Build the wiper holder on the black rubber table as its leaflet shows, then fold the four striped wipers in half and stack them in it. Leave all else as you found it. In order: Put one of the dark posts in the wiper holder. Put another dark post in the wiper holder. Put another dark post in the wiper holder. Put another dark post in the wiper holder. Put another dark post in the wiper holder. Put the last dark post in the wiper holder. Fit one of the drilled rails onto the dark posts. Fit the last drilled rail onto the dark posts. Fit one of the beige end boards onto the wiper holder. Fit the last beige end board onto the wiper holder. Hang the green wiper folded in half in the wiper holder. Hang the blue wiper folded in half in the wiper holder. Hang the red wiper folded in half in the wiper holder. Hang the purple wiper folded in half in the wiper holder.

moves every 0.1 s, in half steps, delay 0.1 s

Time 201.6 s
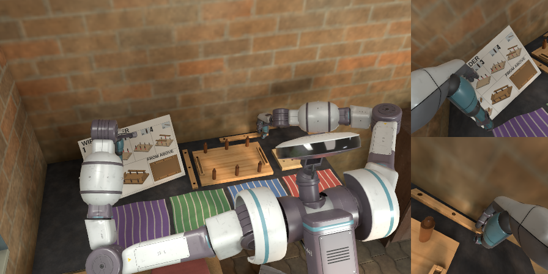C539 R575805632496599515477484596017t521539653i530576655m506576654e693733562 L412750529500600501522501403119t521514652i530370654m506370654e422765414

R500506500
hold
Ri499500500
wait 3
R502508500i500501499
hold
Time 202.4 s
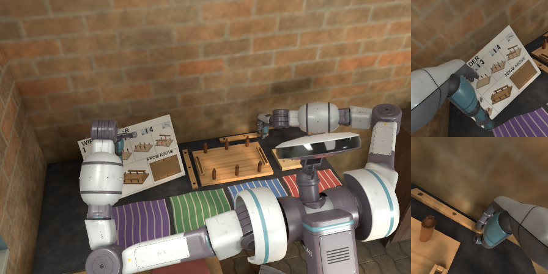C539 R575805631496599516477484596016t521539653i529576655m506576654e693734562 L412750529500600501522501403119t521514652i530370654m506370654e422765414

hold
R502506499
Ri500500501
hold
hold
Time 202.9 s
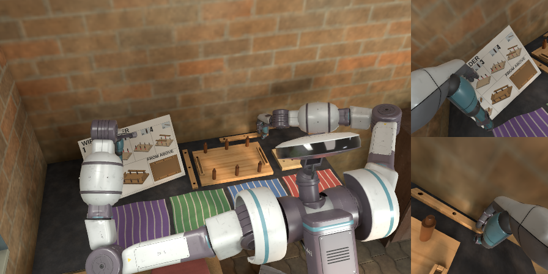C539 R575805631496599516477484596017t521539653i529577654m506577654e693734562 L412750529500600501522501403119t521514652i530370654m506370654e422765414

hold
hold
R502506500498500501500m501499501
R502506500497500505500i501499500
R502508500496500507500
